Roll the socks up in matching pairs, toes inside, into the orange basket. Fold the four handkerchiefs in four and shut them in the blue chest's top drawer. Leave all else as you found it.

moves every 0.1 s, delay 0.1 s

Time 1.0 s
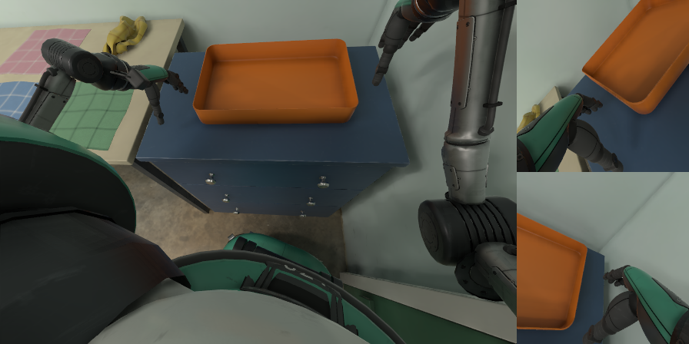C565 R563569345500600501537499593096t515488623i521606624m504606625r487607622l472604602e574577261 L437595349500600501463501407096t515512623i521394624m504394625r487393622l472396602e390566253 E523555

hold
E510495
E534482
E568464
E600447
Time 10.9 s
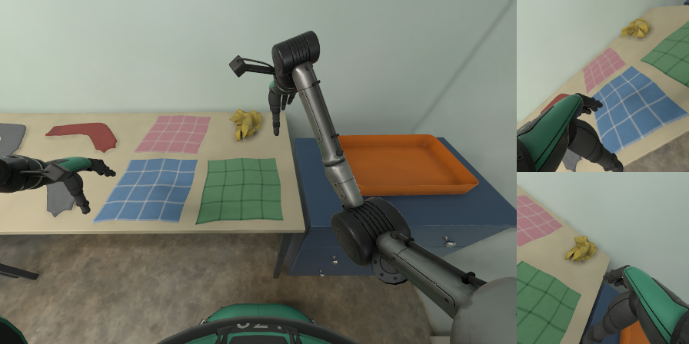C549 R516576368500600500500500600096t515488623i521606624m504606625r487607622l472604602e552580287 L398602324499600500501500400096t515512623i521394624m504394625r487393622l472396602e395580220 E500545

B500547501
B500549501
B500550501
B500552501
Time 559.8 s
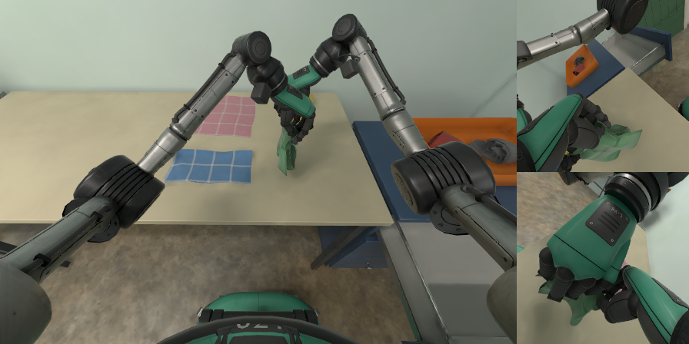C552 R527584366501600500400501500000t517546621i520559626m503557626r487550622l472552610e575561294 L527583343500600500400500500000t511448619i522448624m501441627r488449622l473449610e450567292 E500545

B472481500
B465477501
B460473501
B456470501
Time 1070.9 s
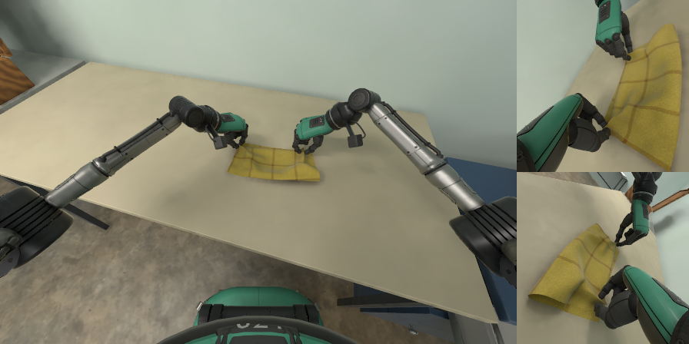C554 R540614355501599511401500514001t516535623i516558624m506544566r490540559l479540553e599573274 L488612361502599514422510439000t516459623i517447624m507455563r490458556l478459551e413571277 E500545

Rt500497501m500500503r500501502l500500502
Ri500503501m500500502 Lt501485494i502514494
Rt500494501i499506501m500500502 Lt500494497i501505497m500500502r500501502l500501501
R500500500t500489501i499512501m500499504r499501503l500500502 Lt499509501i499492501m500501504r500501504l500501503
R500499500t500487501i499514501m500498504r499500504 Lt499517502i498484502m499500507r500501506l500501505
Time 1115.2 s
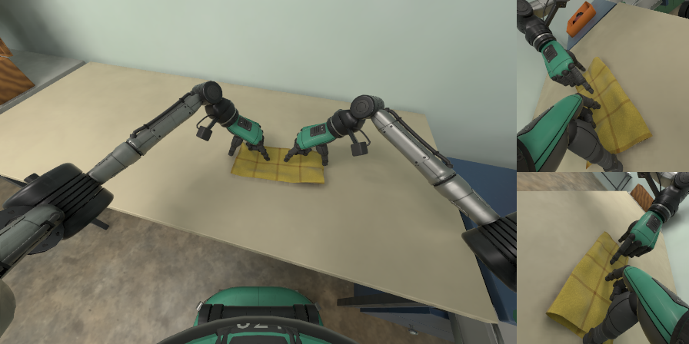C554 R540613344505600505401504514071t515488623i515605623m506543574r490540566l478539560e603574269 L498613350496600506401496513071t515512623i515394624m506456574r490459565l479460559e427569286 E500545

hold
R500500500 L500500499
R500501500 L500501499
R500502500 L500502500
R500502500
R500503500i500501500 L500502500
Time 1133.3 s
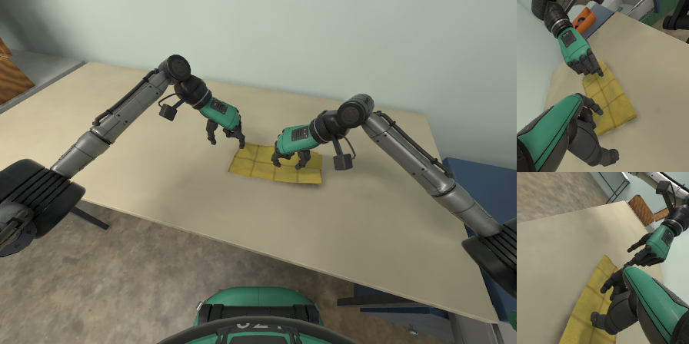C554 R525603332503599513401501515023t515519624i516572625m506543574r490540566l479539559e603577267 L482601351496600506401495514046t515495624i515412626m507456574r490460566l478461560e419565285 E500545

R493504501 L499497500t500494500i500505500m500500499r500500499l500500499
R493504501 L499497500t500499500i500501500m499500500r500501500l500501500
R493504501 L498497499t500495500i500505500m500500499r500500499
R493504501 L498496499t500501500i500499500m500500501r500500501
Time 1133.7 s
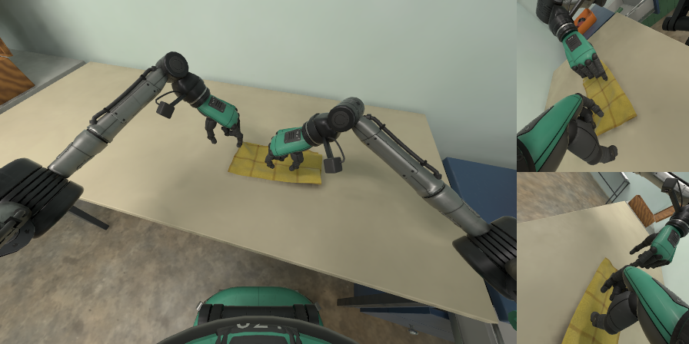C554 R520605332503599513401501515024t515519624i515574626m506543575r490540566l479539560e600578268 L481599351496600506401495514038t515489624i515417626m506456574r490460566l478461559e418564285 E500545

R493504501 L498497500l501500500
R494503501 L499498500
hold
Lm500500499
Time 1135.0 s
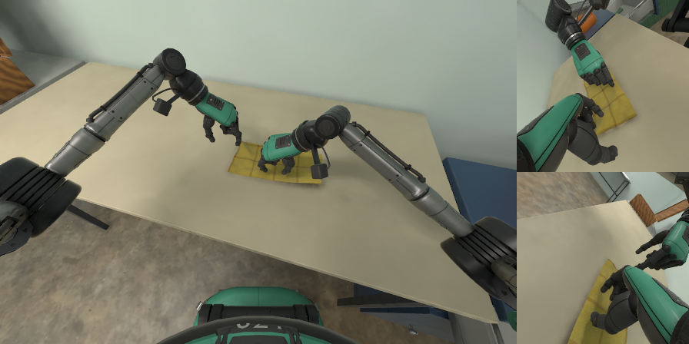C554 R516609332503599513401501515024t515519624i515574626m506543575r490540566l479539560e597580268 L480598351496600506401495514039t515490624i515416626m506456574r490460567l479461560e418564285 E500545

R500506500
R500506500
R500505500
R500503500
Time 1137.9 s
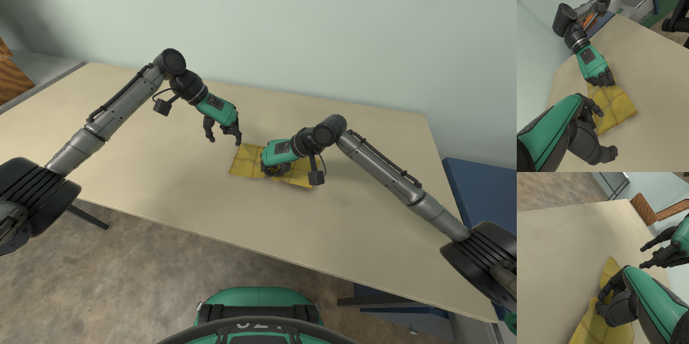C554 R515614332502599514401500515000t515539622i517555623m507543565r490541558l479541553e597581267 L480598351496600506401495514039t515490624i515416626m506456574r490460567l479461560e418564286 E500545

R501506500t500490502i498510502m500500505r500498503l501498503
Rt500488502i498512502m500500504r500499506l500499505
Rt500487502i498512502
R501506500t501488503i499512503m500500502r500501503l500500503
Rt501491503i499509503m500500502r500500502
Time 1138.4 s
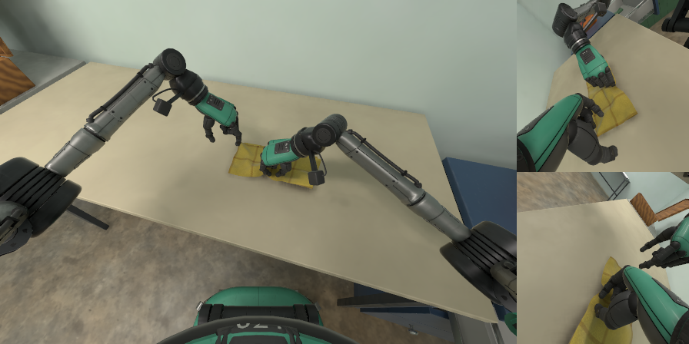C554 R515614332502599514401500515002t514534622i516560623m507543569r490539563l479539557e597581267 L480598351496600506401495514039t515490624i515416626m506456574r490460567l479461560e418564285 E500545

R501506500t501497502i499507502m500500504r500500502
R501506500t501505500i500499500m500500502r500501500
Rt502508498i501495499m500500498r500500497l501500498
R501506500t502509498i501493499
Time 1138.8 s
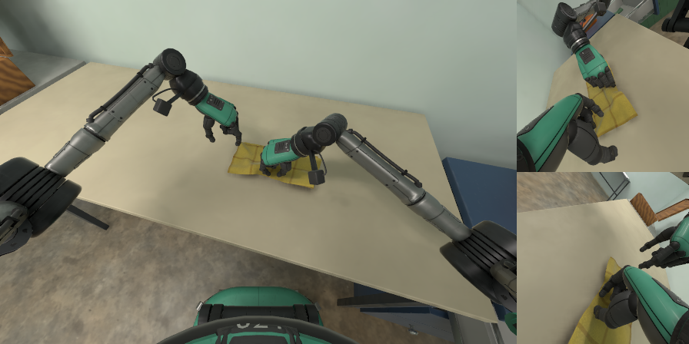C554 R515613332502599514401500515006t514532624i516563625m507543573r490540565l479539559e597581267 L480598351496600506401495514039t515490624i515416626m506456574r490460567l479461560e418564285 E500545

Rt502513496i502488496m500500497r500500497l501500497
Rt501511497i501488496m500500497r500500497
Rt500505498i501492497m500500497r500500497l500500498
Rt500501500i500499500m500500497r500500497l500500498
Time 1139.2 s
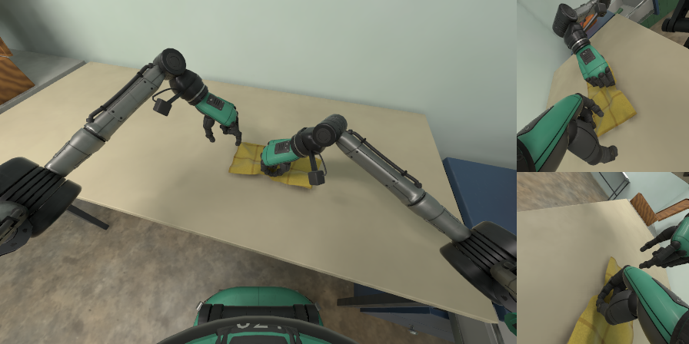C554 R516614332502599514401500515000t516543621i517554622m507543569r491540562l479539556e597581267 L480598351496600506401495514039t515490624i515416626m506456574r490460567l479461560e418564285 E500545

Rt500497501i500501501m500500497r500500497l500501498
Rt500495502i499503502r499501498l500501498
Rt500495502i499505502m500501499l500501499
Rt500495502m500501501r499502500l500501500
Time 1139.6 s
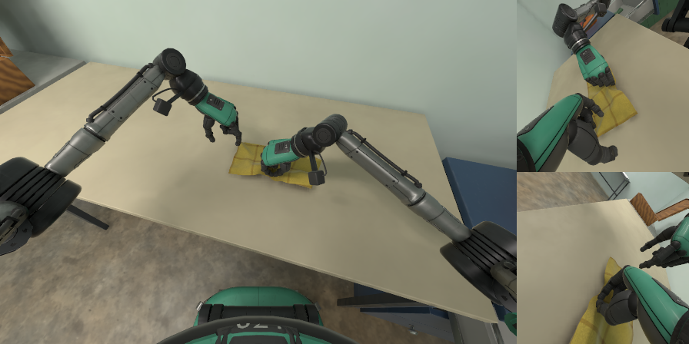C554 R516614332502599514401500515000t515542621i517554623m507543565r490540558l479540553e597581267 L480598351496600506401495514039t515490624i515416626m506456574r490460567l479461560e418564285 E500545

Rm500500503r500501502l500500502
Rt500495502i499506502m499500503r500500503
hold
R501503500t500494502i499506502m500500502r500500502l501500502
Rt500491502i499508502m500499504r500500502l501499503
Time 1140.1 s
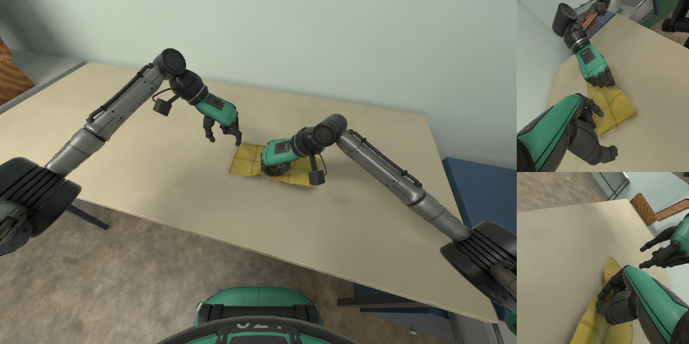C554 R516614332502599514401500515000t515541622i516556623m506544568r490541561l478540555e597581267 L480598351496600506401495514039t515490624i515416626m506456574r490460567l479461560e418564285 E500545

R501503500t500489502i498509502m500499504r500500502l500499504
R500502500t501489502i499508502m500499503r500500502l500499503
Rt501490501i499508501m500500502r500500502
Rt501491501i499508501m500501502r500500502
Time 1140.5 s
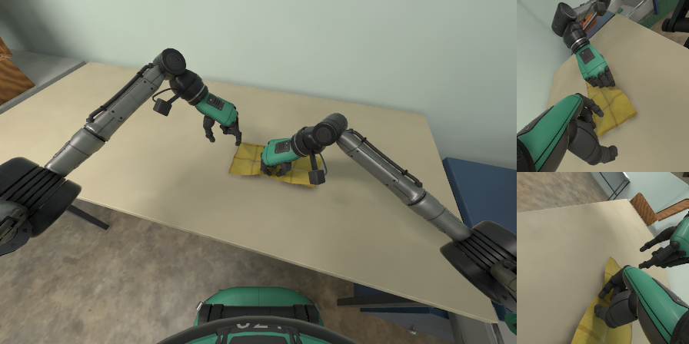C554 R516613332503599514401500515004t514532624i516561624m506543572r490541564l478539559e597581267 L480598351496600506401495514039t515490624i515416626m506456574r490460567l479461560e418564285 E500545

Rt501492501i499508502r500500502
R501502499t501492501i499508502
Rt501491501i499510501
R500502500i499510501
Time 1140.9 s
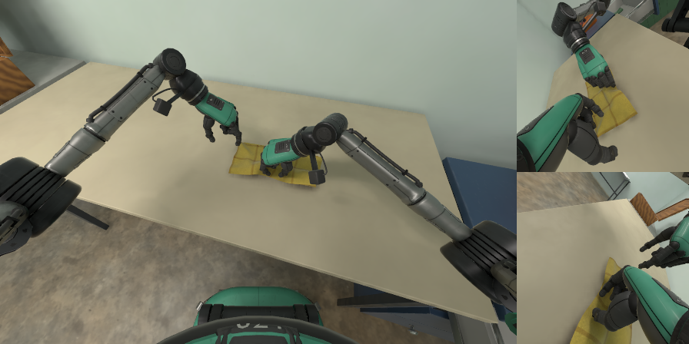C554 R516613332503599514401500515014t515525624i515565625m506544574r490541566l479539559e597581267 L480598351496600506401495514039t515490624i515416626m506456574r490460567l479461560e418564285 E500545

Ri499510501
Rt501494500i499511501
Rt501494500i499511500
R500501500t500495500i499510500
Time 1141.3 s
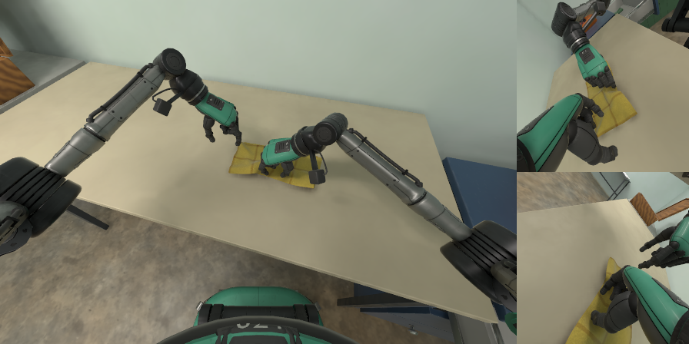C554 R516613332503599514401500515022t516520624i515572625m506544574r490541566l479539559e597581267 L480598351496600506401495514039t515490624i515416626m506456574r490460567l479461560e418564285 E500545

Rt500495500i500509500
R500502500t500493500i500508500
Rt500494500i501500500
Rt500502500i501498500
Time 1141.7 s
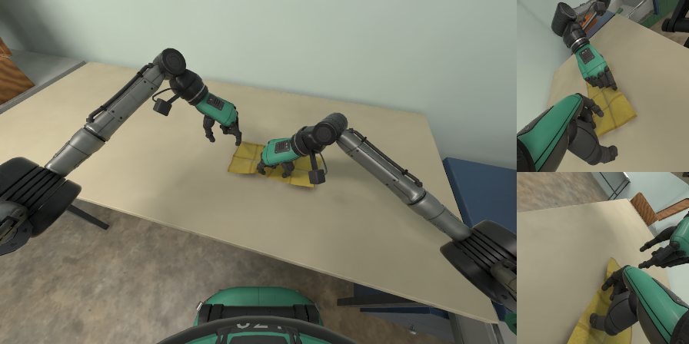C554 R516613332503599514401501515030t515516624i515579625m506544574r490541566l479539559e597581267 L480598351496600506401495514039t515490624i515416626m506456574r490460567l479461560e418564285 E500545

Rt500511499i501491499m500500498r500500499l500501499
Rt501519497i502484498m500500497r500500497l501500497
Rt501522495i502480496m500500497l501501497
Rt501513498i501488498m500500497r500500497
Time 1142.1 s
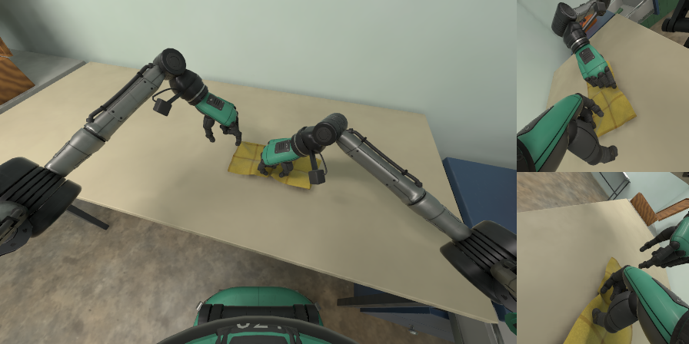C554 R516614332503599514401500515012t516529622i516568624m506544572r490541564l479539557e597581267 L480598351496600506401495514039t515490624i515416626m506456574r490460567l479461560e418564285 E500545

Rt500503500i500498500m500500497r500500497l501500498
Rt499497502i499503502m500500497l500500498
Rt499494502i499506502m500500497r500500497l500500498
Rt500496502i499504502r500501498
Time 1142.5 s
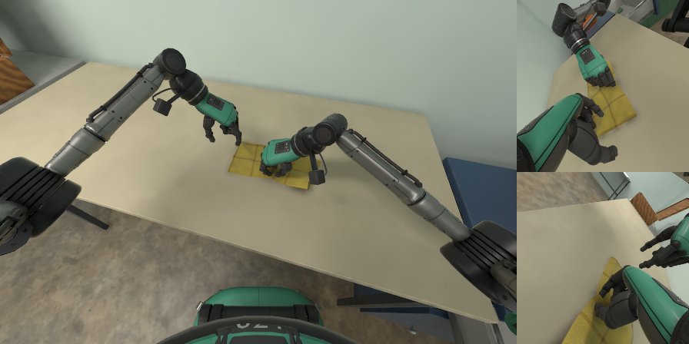C554 R516614332503599514401501515001t516536622i517561623m507544568r490541561l479540555e597581267 L480598351496600506401495514039t515490624i515416626m506456574r490460567l479461560e418564285 E500545

Rt500498501l500501500
Rt500499501m500500501r500501501
Rm500500502r500500502l500500502
Ri499503501m500500503r500499502
R500497500m500500503r500499502l500499502 L497499501
R500491500m500500503r500500502 L494498501
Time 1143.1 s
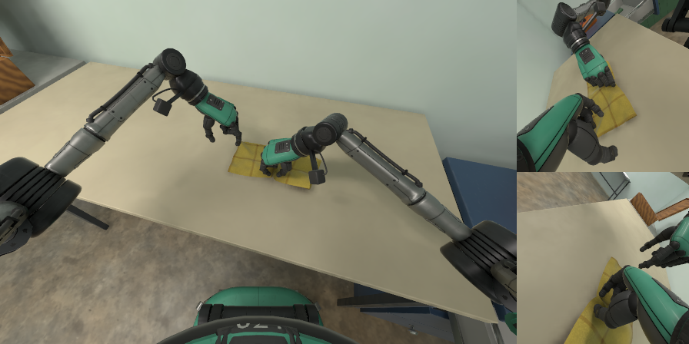C554 R516613332503599514401501515005t515533623i516563624m507544568r490541561l478540555e597581267 L480598351496600506401495514039t515490624i515416626m506456574r490460567l479461560e418564285 E500545

R500486500t500495501r500500502l500500502 L492496502
R499485500t500494501i500501500m500500502r500500502 L492496501
R501489499499506501500t500490500i500506500m500500502r500500502l500500502 L493497501
R502493498498513501500t500490500i500509500m500500502r500500502 L495498501
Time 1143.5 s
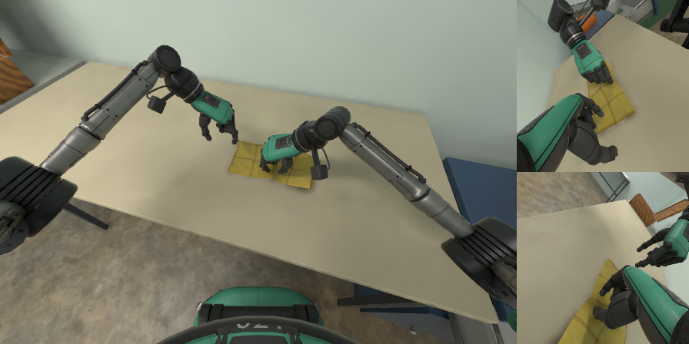C554 R516609332503599514401501515010t515530624i515566625m507543571r490541563l478540557e598580268 L478597352496600506401495514039t515490624i515416626m506456574r490460567l479461560e417563285 E500545

R504495497497517502500t500492500m499500502 L497499501
R504495497497518502500l501500501 L497499500
R504495497498518501500m500500501 L497499500
R503495497498517501500 L497499500
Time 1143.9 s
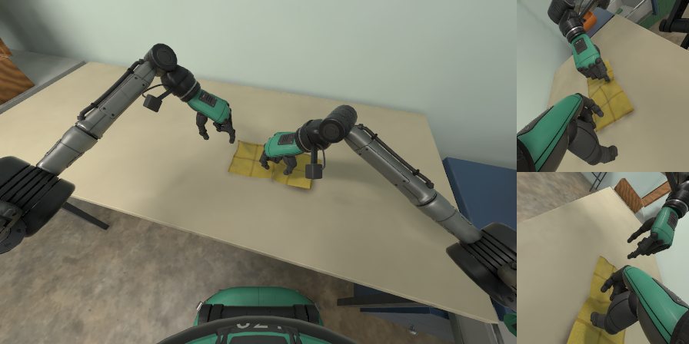C554 R517606331503600510407499537025t515519624i515575625m506543574r490541565l478539559e599580266 L476596352496600506401495514039t515490624i515416626m506456574r490460567l479461560e416563285 E500545

R503495497498517502500 L497499500
R504496497497518502500 L497499500
R504495497497518501500 L497499500
R503495497497517501500 L497499500
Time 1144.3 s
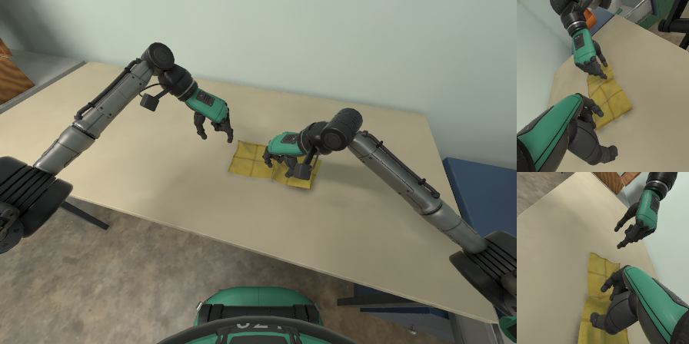C554 R518605330502600506418498557026t515518624i515575625m506543574r490541566l479539559e600582263 L475596352496600506401495514039t515490624i515416626m506456574r490460567l479461560e415562284 E500545

R503495497498517501500 L497499500
R504496498498518501500t500501500i500499500 L497499500
R501498498498518501500 L498499500
R498500499499517500500 L498499500
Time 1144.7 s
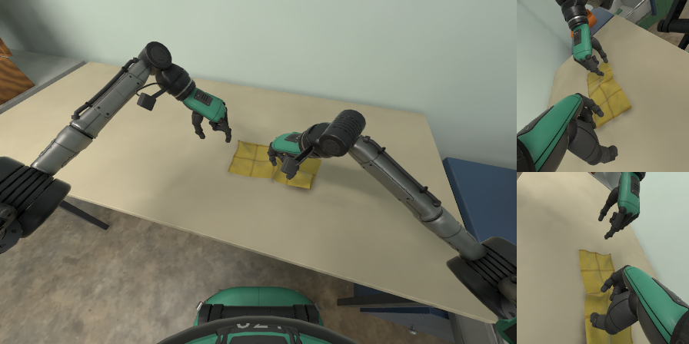C554 R520602329501600501438500578026t515518624i515575625m506543574r490541566l479539559e599584261 L473596352496600506401495514039t515490624i515416626m506456574r490460567l479461560e415562284 E500545

R496501499500517500500 L498499500
R496502499500517500500 L498499500
R496503499500517499500 L498499500
R496502499500518499500
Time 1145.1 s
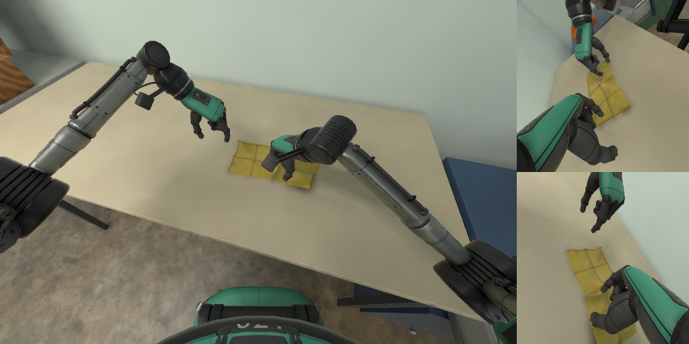C554 R519603328500600500460500592025t515519624i515574625m506543574r490541566l479539559e595587261 L472595352496600506401495514039t515490624i515416626m506456574r490460567l479461560e415562284 E500545

R496501499500518499500 L498500500
R496502499500517499500 L498500500
R497502499501517499500 L498499500
R496502499501518500500 L498499500
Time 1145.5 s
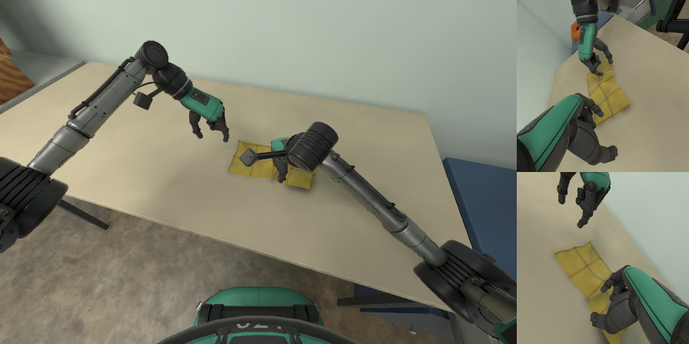C554 R518604328500600500485500599025t515519624i515574625m506543574r490541566l479539559e588590262 L472595352496600506401495514039t515490624i515416626m506456574r490460567l479461560e414562284 E500545

R496502499500518500500 L498499500
R496502499500517499500 L498499499
R497501499500511499500
L499500500
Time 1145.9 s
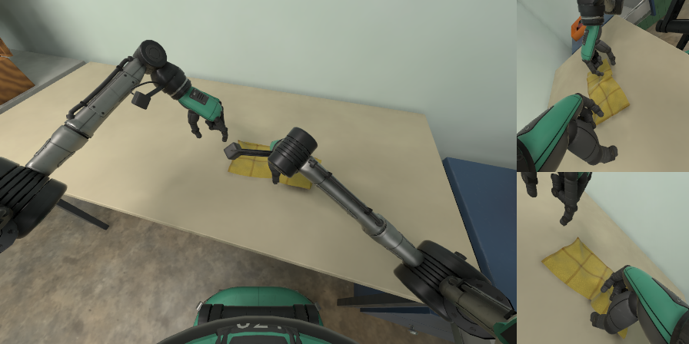C554 R516605328500600500511500599025t515519624i515574625m506543574r490541566l479539559e580592262 L471595352496600506401495514039t515490624i515416626m506456574r490460567l479461560e414562284 E500545

R500499500500501500500
hold
R501500500 L501500499
R506498498497498500500 L506502495
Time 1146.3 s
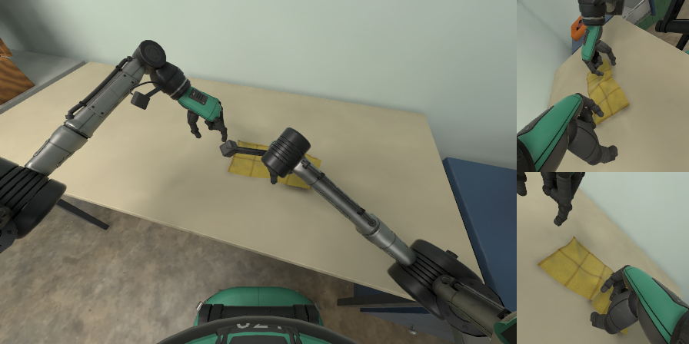C554 R516605328500600500515500599025t515519624i515574625m506543574r490541566l479539559e579593263 L471595352496600506401495514039t515490624i515416626m506456574r490460567l479461560e414562284 E500545

R513496495494495500500 L513504490501500502500
R518495494492494501500 L518506487501500504500
R519495494491494501500 L519506486501500505500
R519495494491494501500 L519507486501500504500
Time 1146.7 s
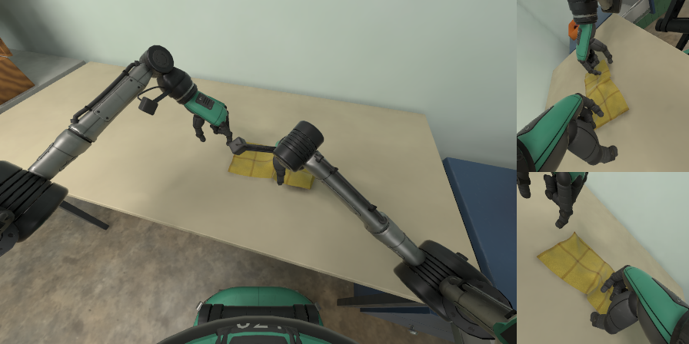C554 R521604326500600493510507599025t515519624i515574625m506543574r490541566l479539559e582592262 L475597349493600507401492514039t515490624i515416626m506456574r490460567l479461560e414563283 E500545

R518495494492494501500 L518507486501500504500e502501500
R518495494492494501500 L518507486500500504500
R517495494492494501500 L517506486500500504500
R513502495494496500500 L514510489
